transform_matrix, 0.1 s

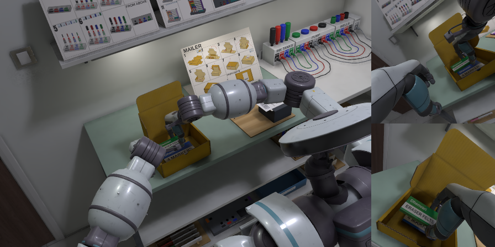R 770 171 920, 1 0 -100, 100 7 1, 46, tips 21 19 153, 30 85 155, 6 86 154. L 621 362 996, 16 1 -99, -98 -5 -16, 59, tips 22 -18 153, 30 -98 155, 6 -98 155. Base. Camera -228 524 1879, 71 -29 -64, -46 -88 -11
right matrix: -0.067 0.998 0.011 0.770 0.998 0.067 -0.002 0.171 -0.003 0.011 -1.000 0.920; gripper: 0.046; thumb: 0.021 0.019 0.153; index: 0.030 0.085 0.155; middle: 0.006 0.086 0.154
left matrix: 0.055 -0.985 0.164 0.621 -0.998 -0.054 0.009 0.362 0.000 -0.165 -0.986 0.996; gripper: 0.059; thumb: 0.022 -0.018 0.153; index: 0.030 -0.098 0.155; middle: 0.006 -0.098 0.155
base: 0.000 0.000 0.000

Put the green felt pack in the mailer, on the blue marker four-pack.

right matrix: -0.067 0.998 0.010 0.778 0.998 0.067 -0.002 0.171 -0.003 0.010 -1.000 0.890; gripper: 0.032; thumb: 0.023 0.038 0.150; index: 0.030 0.074 0.152; middle: 0.006 0.080 0.153
left matrix: 0.055 -0.985 0.164 0.622 -0.998 -0.054 0.009 0.362 0.000 -0.164 -0.986 0.995; gripper: 0.060; thumb: 0.021 -0.017 0.153; index: 0.030 -0.097 0.155
